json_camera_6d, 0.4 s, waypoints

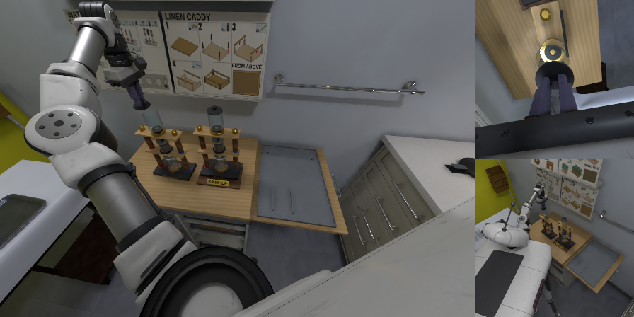R -354 -207 574, 0 68 73, -19 72 -67, 13. Base. Head -21 47. Camera 672, 0 -68 -73
{"arm": {"position": [-0.354, -0.207, 0.574], "rotation": [0.983, 0.135, -0.127, -0.185, 0.721, -0.667], "gripper": 0.013}, "base": [0.000, 0.000, 0.000], "head": [-0.367, 0.820]}

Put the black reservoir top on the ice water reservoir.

{"arm": {"position": [-0.335, -0.195, 0.582], "rotation": [0.983, 0.135, -0.128, -0.186, 0.722, -0.667], "gripper": 0.009}, "base": [0.000, 0.000, 0.000], "head": [-0.367, 0.820]}
